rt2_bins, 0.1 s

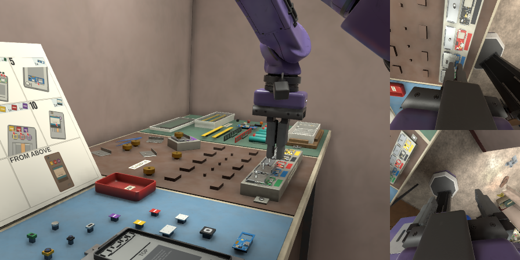R 338 -257 308, 0 0 -100, 0 -100 0, 94. L 417 94 67, 1 0 -100, -83 -56 0, 8. Base. Camera -70 591 252, 83 -52 -21, -52 -85 3

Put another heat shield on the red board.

0 128 128 128 128 128 128 0 128 128 128 128 128 128 230 128 128 128
